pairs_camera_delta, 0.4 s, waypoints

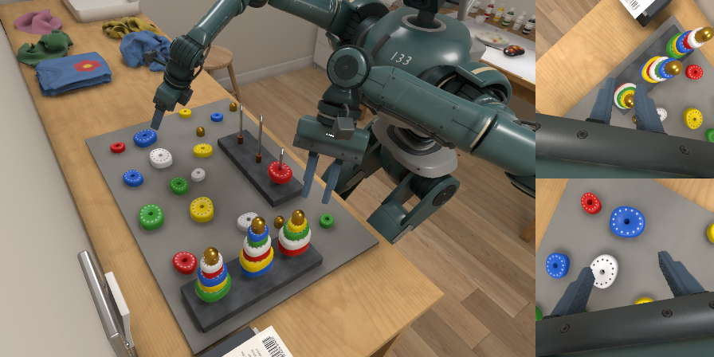R -279 -169 986, -45 57 69, 25 -66 71, 81. L 83 24 628, -20 91 35, -93 -29 21, 25. Base. Camera 700, 6 -72 -69

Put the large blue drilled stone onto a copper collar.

R: position x=-74 y=+23 z=+64 rotation rx=-0.9 ry=+9.5 rz=+8.8 | L: position x=+0 y=+0 z=+0 rotation rx=+0.0 ry=+0.0 rz=+0.1 | base forward=+0 left=+0 turn_left=+0.0
